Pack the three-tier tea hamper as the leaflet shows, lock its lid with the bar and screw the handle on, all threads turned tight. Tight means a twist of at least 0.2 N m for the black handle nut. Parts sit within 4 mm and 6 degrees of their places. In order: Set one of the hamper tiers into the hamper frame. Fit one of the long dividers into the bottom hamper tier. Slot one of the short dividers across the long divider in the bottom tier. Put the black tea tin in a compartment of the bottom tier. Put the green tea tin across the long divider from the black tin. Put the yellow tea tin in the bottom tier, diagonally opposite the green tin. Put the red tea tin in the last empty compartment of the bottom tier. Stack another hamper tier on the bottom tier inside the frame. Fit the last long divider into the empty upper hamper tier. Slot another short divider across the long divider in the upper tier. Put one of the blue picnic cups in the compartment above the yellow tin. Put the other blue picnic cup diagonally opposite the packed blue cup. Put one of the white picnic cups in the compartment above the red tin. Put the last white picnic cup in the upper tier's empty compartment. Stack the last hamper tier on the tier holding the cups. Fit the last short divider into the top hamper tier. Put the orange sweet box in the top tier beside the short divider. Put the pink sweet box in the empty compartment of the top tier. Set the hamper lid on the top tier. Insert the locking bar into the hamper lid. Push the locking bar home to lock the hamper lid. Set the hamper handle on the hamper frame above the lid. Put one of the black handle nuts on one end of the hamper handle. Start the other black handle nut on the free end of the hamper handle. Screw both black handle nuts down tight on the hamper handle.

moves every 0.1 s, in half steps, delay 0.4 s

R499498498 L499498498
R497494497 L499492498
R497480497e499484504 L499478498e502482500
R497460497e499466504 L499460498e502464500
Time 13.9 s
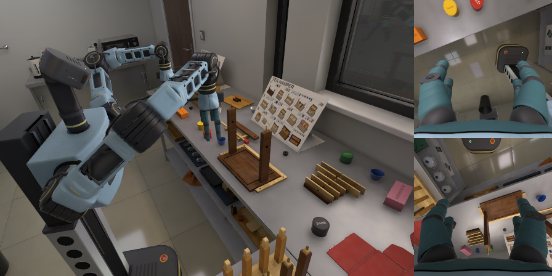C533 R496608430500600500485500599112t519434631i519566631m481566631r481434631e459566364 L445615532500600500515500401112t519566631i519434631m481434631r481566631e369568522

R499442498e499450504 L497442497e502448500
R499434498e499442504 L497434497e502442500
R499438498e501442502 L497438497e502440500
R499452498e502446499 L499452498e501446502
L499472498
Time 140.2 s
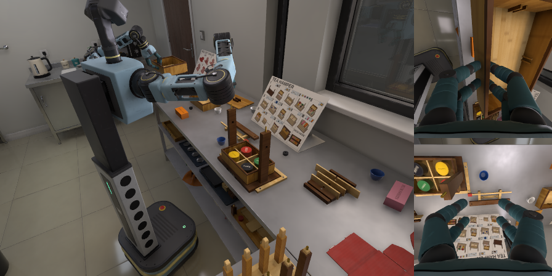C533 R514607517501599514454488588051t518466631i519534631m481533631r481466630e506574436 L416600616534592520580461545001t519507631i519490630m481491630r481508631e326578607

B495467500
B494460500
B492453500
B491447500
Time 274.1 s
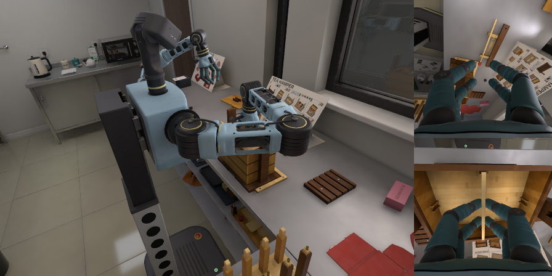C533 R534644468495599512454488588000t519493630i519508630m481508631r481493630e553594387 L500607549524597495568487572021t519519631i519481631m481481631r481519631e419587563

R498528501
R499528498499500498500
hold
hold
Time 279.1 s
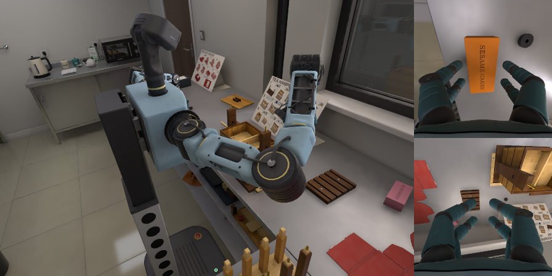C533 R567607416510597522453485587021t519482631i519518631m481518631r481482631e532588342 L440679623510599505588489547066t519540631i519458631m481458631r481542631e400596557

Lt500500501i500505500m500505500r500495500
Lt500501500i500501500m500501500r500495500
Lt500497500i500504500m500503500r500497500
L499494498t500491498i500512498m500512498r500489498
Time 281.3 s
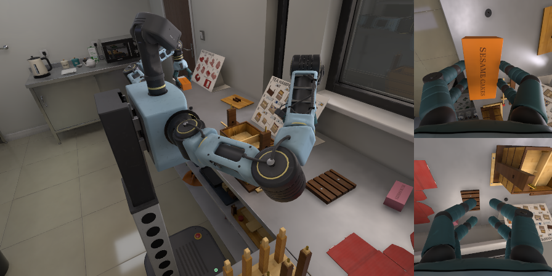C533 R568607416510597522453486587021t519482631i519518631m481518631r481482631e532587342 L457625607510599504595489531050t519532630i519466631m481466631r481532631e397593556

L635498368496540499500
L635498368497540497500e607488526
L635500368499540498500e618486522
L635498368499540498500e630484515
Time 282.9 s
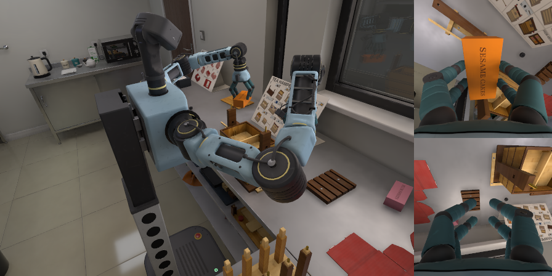C533 R568607415510597522453486587021t519482631i519518631m481518631r481482631e532587342 L539624528508600495586491450050t519532630i519466631m481466631r481532631e464586556

L464498318499540498500
L457502319498540500500
L455510322498538500500
L456524333498536500500
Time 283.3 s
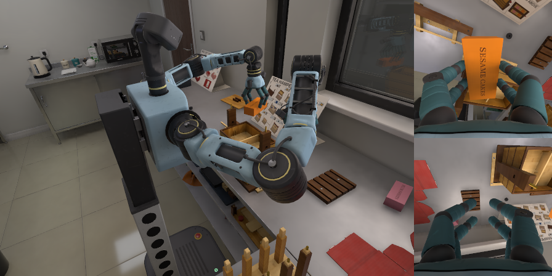C533 R568607415510597522453485587021t519482631i519518631m481518631r481482631e532587342 L550624503507600493573490432050t519532630i519466631m481466631r481532631e480585543

L464542368498530500500
L474556411498520500500
L485548453
hold
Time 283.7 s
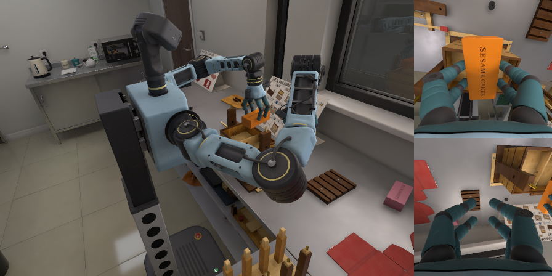C533 R568607415510597522453485587021t519482631i519518631m481518631r481482631e532587342 L544625476506599492557490419050t519532630i519466631m481466631r481532631e488585533

hold
L497502497500502500500
L496500499
hold
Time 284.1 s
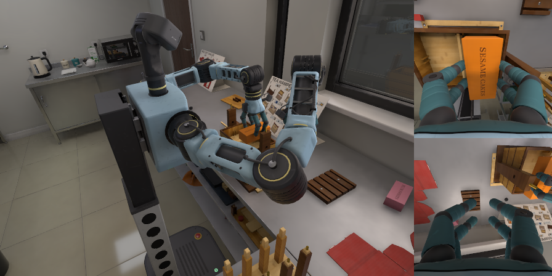C533 R568607415510597522453485587021t519482631i519518631m481518631r481482631e532587342 L540632458505599491546490412050t519532630i519466631m481466631r481532631e493587525

hold
L498506501
L497516503
L498532501
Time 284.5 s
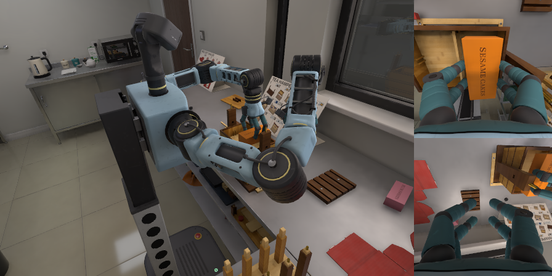C533 R568607415510597522453485587021t519482631i519518631m481518631r481482631e532587342 L540633457505599491545490411050t519532630i519466631m481466631r481532631e493588524

L498546501
L498558501
L498564501
L498558501
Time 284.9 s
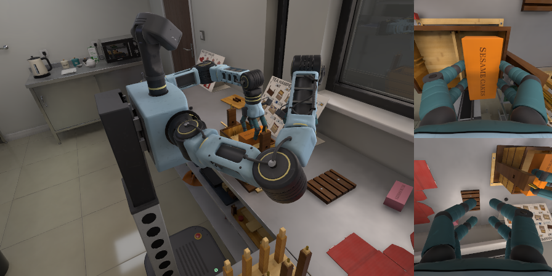C533 R568607415510597522453485587021t519482631i519518631m481518631r481482631e532587342 L540635458505599491545490411050t519532630i519466631m481466631r481532631e493588524

L496548501
hold
L496514501
hold
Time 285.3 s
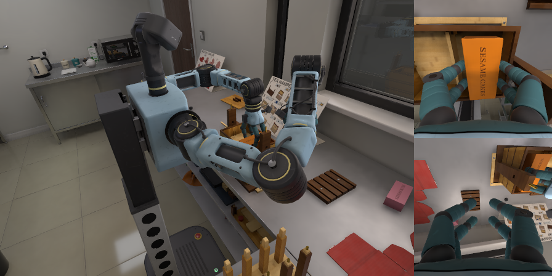C533 R568607415510597522453485587021t519482631i519518631m481518631r481482631e532587342 L540644458505599491545490411050t519532630i519466631m481466631r481532631e493592525

hold
hold
hold
hold
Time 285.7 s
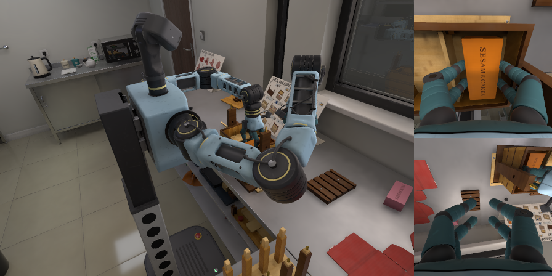C533 R568607415510597522453485587021t519482631i519518631m481518631r481482631e532587342 L540649458505599491545490411050t519532630i519466631m481466631r481532631e493595525

L495500505
hold
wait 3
L498500501t500491499i500517497m500517497r500484497
L498502501t500496500i500507499m500506499r500494499
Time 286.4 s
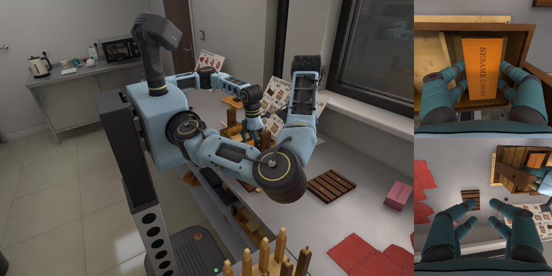C533 R568607415510597522453485587021t519482631i519518631m481518631r481482631e532587342 L540649458505599491545490411050t519532630i519466631m481466631r481532631e493595526

Lt500501500i500499500m500499500r500501500
L498500501t500503500i500497500m500497500r500503500
L498492501t500504500i500495500m500495500r500504500
L498480501
L495466503i500498500m500498500
L495454511t500502500r500502500
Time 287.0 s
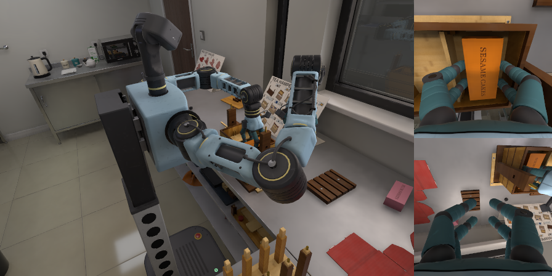C533 R568607415510597522453485587021t519482631i519518631m481518631r481482631e532587342 L540649458505599491545490411053t519534631i519465631m481465631r481534631e493595526

L504444544500500498500
L515438584501500496500
L527440626501500494500
L534444656502500492500
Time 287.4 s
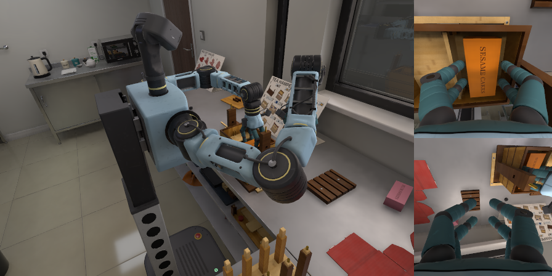C533 R568607415510597522453485587021t519482631i519518631m481518631r481482631e532587342 L540646458505599491545490411060t519537631i519461631m481462631r481537631e493594526

L537448671502500492500
L537450680502500492500
L529450680502500492500
L516448681504498491500
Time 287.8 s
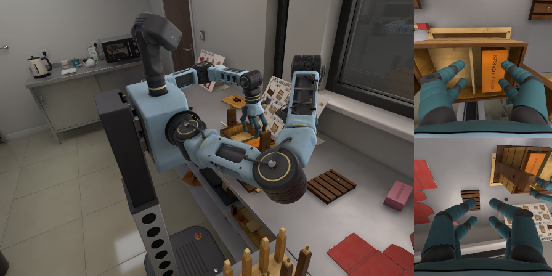C533 R568607415510597522453485587021t519482631i519518631m481518631r481482631e532587342 L542637471507599491545489411061t519538631i519461631m481462631r481538631e489591532

L481444672504498491500
L442442663504498491500
L398442640502500490500
L368444622502500490500e355490574
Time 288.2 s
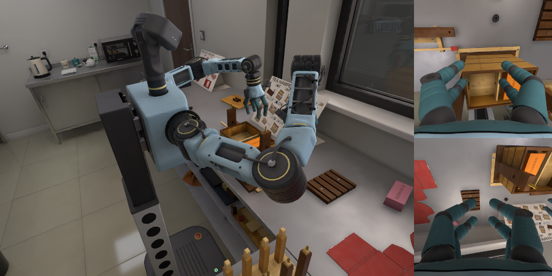C533 R568607415510597522453485587021t519482631i519518631m481518631r481482631e532587342 L549629498511599491544487411061t519538631i519461631m481462631r481538631e480588543

L349444605504500493500
L343446598504500493500
L339448595503500495500
L344448592501500494500
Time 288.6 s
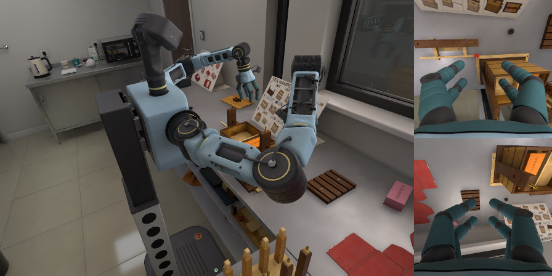C533 R568607415510597522453485587021t519482631i519518631m481518631r481482631e532587342 L541621523517598493544486411061t519538631i519461631m481462631r481538631e466587554

L359454581501500496500
L384462564500500498500
L422476541
hold
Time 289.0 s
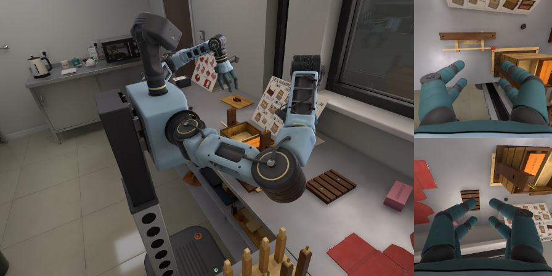C533 R568607415510597522453485587021t519482631i519518631m481518631r481482631e532587342 L518612538522597494544485411061t519538631i519461631m481462631r481538631e441586563

L484496506
hold
hold
hold
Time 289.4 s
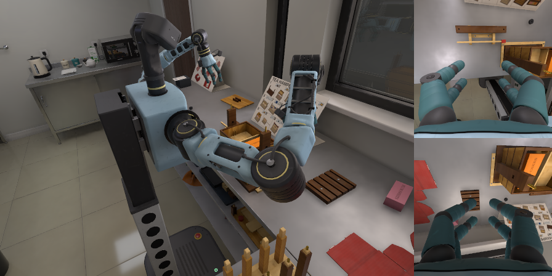C533 R567607415510597522453485587021t519482631i519518631m481518631r481482631e532587342 L501607549525597495543484411061t519538631i519461631m481462631r481538631e421588564

hold
hold
hold
L499498498
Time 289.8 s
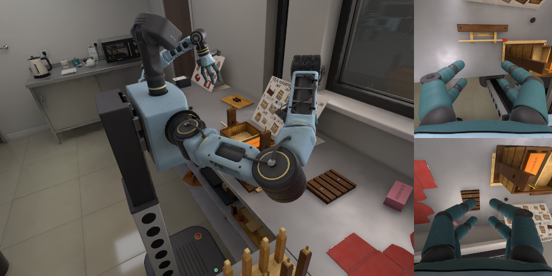C533 R568607415510597522453485587021t519482631i519518631m481518631r481482631e532587342 L500606549524597495543484411061t519538631i519461631m481462631r481538631e419588564

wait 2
B500499503
B499496511
B497492523
B496488536
B494485548
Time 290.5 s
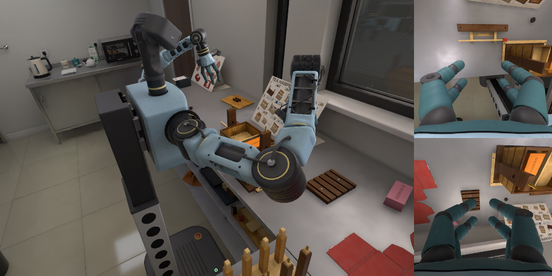C533 R568607415510597522453485587021t519482631i519518631m481518631r481482631e532587342 L500606549524597495543485411061t519538631i519461631m481462631r481538631e420588564

B494481558
B493478566
B492475573
B491473579
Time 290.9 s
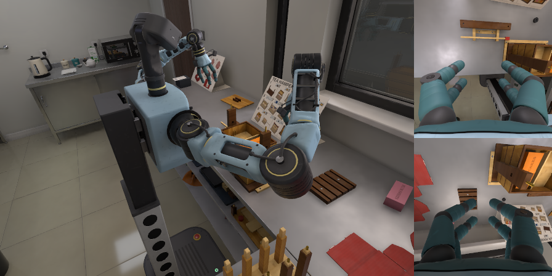C533 R569607420509597522448486584021t519482631i519518631m481518631r481482631e538587344 L493606550524597496548484414061t519538631i519461631m481462631r481538631e413588559

B492472582
B492472583
L500500498 B492473581
B492474578
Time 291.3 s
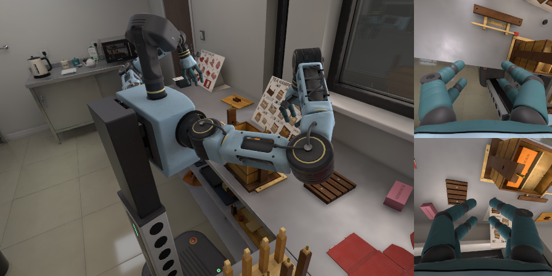C533 R571607434504597523433485573021t519482631i519518631m481518631r481482631e554587354 L474606548524597500563484424061t519538631i519461631m481462631r481538631e392588543

B493476573
B493478566
B494481557
B494484546
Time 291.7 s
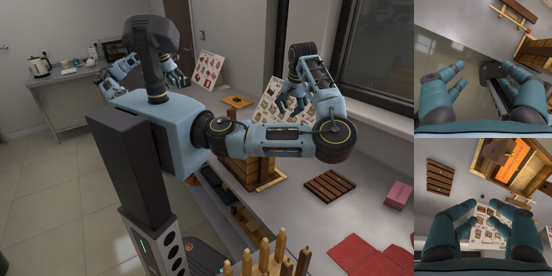C533 R571607453499597524418485556021t519482631i519518631m481518631r481482631e573587371 L449606541524597506579485441061t519538631i519461631m481462631r481538631e372588517

B496488535
B497493522
B499497510
hold
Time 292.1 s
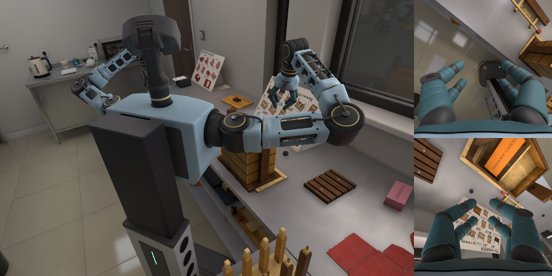C533 R567607467494597523409485539021t519482631i519518631m481518631r481482631e584587388 L431606531522597510589485457061t519538631i519461631m481462631r481538631e359588493

hold
hold
hold
hold
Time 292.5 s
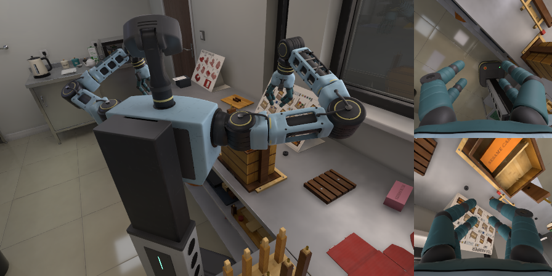C533 R565607473493597523407485532021t519482631i519518631m481518631r481482631e588587394 L425606526521597512592485463061t519538631i519461631m481462631r481538631e356588483

R499508498e500510502 L499508498e501510502
R499524498e500524502 L499524498e501524502
R499544498e500542500 L499544498e500542500
R500562498e500554498 L500562498e499554498
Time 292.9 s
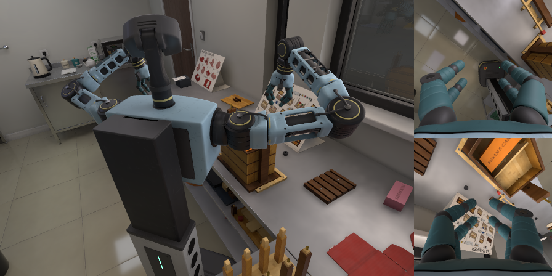C533 R565607473493597523407485532021t519482631i519518631m481518631r481482631e588587394 L425606526521597512592485463061t519538631i519461631m481462631r481538631e356588483

R500568498e500560498 L500568498e499560498
R500566498e500560500 L500566498e500560500
R499560498e500558500 L499558498e500558500
R499556498e500558502 L499556498e501558502
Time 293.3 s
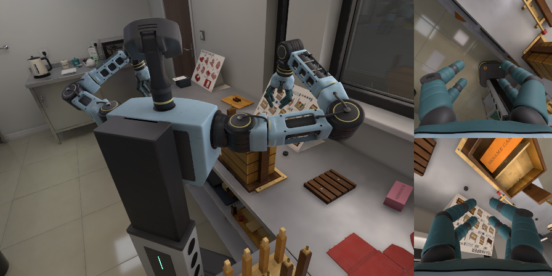C533 R565610473493597523407485532021t519482631i519518631m481518631r481482631e588590394 L425609526521597512592485463061t519538631i519461631m481462631r481538631e356591483

R499550498e501558504 L499550498e503558503
R499540498e500550508 L499540498e505552505
hold
hold
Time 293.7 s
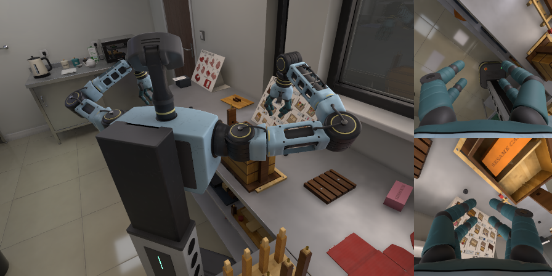C533 R565620473493597523407485532021t519482631i519518631m481518631r481482631e588599394 L425620526521597512592485463061t519538631i519461631m481462631r481538631e355600483

hold
hold
R522508485498522500500t500495500i500504500m500505500r500495500
R546518470496548501500t500484500i500516500m500517500r500484500
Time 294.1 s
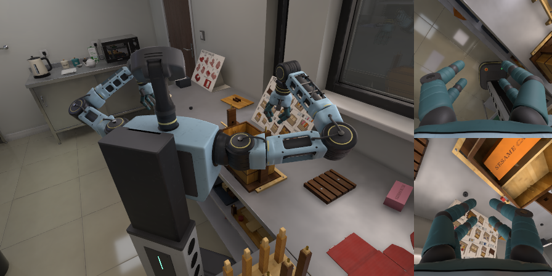C533 R565627473493597523407485532021t519482631i519518631m481518631r481482631e588607394 L425627526521597512592485463061t519538631i519461631m481462631r481538631e356608483

R580532449495578503500t500473500i500527500m500528500r500473500
R602540436493602504500i500524500m500524500
R616546427492616506500t500486500
R622548422492622508500
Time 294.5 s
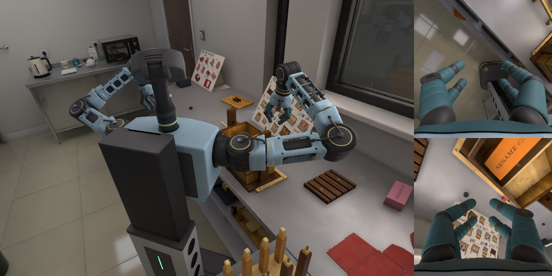C533 R566628472494597523408486537024t519479631i519520631m481520631r481480631e588608394 L425627526521597512592485463061t519538631i519461631m481462631r481538631e356609483

R624550423494624509500
R624550421494626509500
R626550421496626509500
R626550421498626510500
